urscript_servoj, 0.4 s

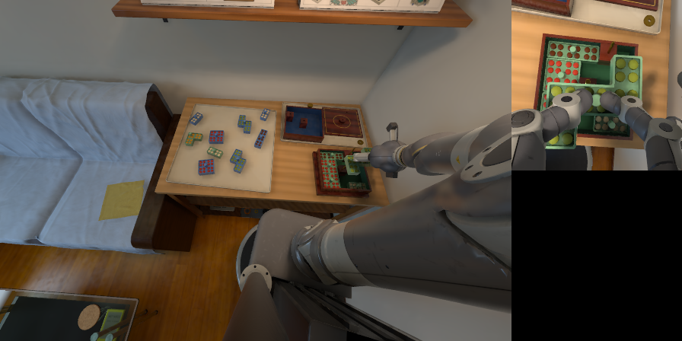R joints 41 -7 4 142 37 35 -7, 438 -159 222, 50 7 -86, 22 -97 5, 7, tips 0 -17 175, 30 94 177, 0 14 177, -30 94 176. Torso joints 699. Base. Camera 1 172 788, 44 11 -89, 24 -97 0
servoj([0.7202, -0.1153, 0.0760, 2.4799, 0.6516, 0.6134, -0.1297])
rq_move(243)
set_thumb([0.000, -0.017, 0.175])
set_index([0.030, 0.094, 0.177])
set_middle([0.000, 0.014, 0.177])
set_ring([-0.030, 0.094, 0.176])
set_torso([0.699])
set_base([0.000, 0.000, 0.0000])

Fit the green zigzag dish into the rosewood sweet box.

servoj([0.7288, 0.0606, 0.0228, 2.5216, 1.0473, 0.4547, -0.4923])
rq_move(255)
set_thumb([0.000, 0.004, 0.165])
set_middle([0.000, -0.017, 0.160])
set_base([0.000, 0.000, 0.0005])
